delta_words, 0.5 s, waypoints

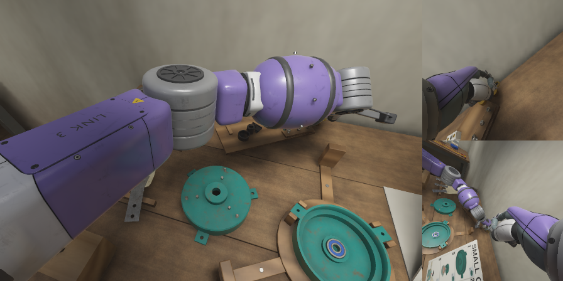R 419 33 162, 0 100 1, -58 -1 82, 0, tips 33 78 94, 28 106 124, 6 40 64, -10 38 58. L 303 391 406, 5 99 11, -42 12 -90, 0, tips 33 -78 94, 29 -110 122, 6 -40 64, -10 -38 59. Base. Head 17 49. Camera 428, 0 75 66, 100 0 0

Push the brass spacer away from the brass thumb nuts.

R right 0t500500501i501503497m500500500r500500500 L right 2 down 14 away 3 tipaway 0t500500500i500499499m500500500r500500500 B500500500
